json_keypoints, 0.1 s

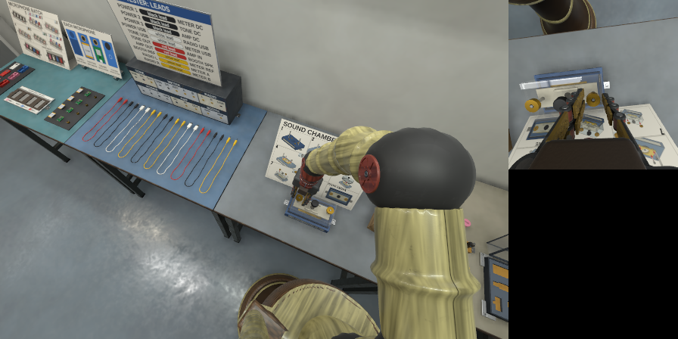R 412 294 117, 0 0 -100, -16 99 0, 37. Base. Camera 28 236 986, 38 29 -88, 61 -79 0
{"arm": {"points": [412.3, 294.4, 236.9, 416.8, 266.0, 117.0, 407.5, 322.4, 116.9]}, "base": [0.0, 0.0, 0.000]}

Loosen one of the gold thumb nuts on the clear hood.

{"arm": {"points": [412.7, 294.6, 237.1, 403.6, 267.1, 117.2, 421.0, 321.7, 117.1]}}
